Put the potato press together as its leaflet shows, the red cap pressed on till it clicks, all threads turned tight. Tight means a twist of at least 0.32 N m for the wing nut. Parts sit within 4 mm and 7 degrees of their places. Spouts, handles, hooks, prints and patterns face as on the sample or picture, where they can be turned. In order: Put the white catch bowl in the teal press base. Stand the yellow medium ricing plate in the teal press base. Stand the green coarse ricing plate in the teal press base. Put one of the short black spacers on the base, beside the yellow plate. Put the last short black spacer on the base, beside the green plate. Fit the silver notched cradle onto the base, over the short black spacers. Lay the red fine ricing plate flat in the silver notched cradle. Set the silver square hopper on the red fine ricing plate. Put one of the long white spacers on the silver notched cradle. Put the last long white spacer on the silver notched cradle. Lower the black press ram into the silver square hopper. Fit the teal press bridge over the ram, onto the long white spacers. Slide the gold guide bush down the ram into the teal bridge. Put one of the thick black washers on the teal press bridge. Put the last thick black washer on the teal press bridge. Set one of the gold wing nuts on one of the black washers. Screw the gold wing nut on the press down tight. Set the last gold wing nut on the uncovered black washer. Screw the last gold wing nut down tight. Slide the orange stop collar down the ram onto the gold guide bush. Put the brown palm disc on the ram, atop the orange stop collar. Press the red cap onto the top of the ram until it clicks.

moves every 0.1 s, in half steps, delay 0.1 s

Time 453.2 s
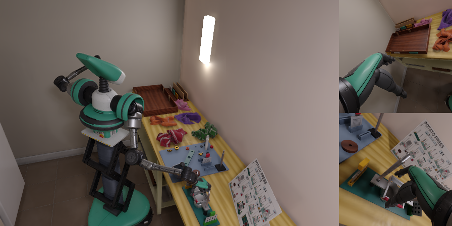C532 R563780490501600500594499535091t515494625i523598627m506602625r490542559l478540554e463737509 L387701710500600500451500413096t515512623i521394624m504394625r487393622l472396602e304693661

R503398506502500500500i501505499m500501500
R504396515506500503500t500503500i501504499m500498500r500499505l501499504
R509400529511500505500t500509500i500497499m500492500
R515412544517500508500t500513500i500491500m500488500
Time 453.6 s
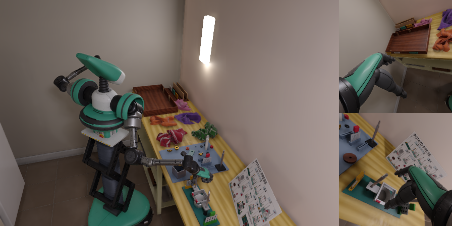C532 R563761491501600502594498535094t515493624i524601626m506602625r490540564l479539558e464733505 L386701710500600500451500413096t515512623i521394624m504394625r487393622l472396602e304693661

R521434563525500509500t500512500i500491499m500488500
R527460578531500512500t500512500i500491499m500488500
R530490588533500512500t500513500i500490500m500488500
R530508590533500512500t500505500i500488500m500489500
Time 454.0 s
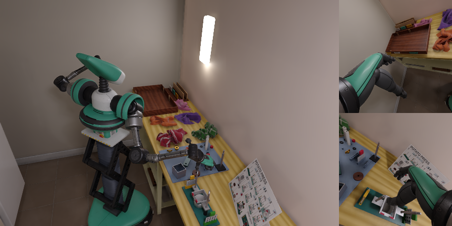C532 R567746505494598519594499535065t515508624i523589625m506587625r490540566l479539560e473730504 L386701710500600500451500413096t515512623i521394624m504394625r487393622l472396602e304693661

R528518590535500512500t500503500i500490500m500495500
R528520590535500514500t500502500i500495500m500497500
R530520590535502514500t500503500i500498500
R530520590535502512500t500504499i500497499m500496499r500500499
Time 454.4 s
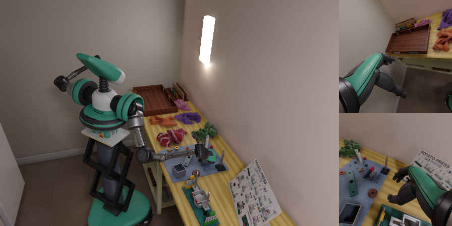C532 R574749527484588545594500535046t515516624i523577625m506577625r490540566l479539560e482734511 L386701710500600500451500413096t515512623i521394624m504394625r487393622l472396602e304693661

R530520590535500510500t500501500i500499500m500499500r501500500
R528520590535500512500r500500501
R528522590533502512500r500500501
R528524588533502512500m500501500
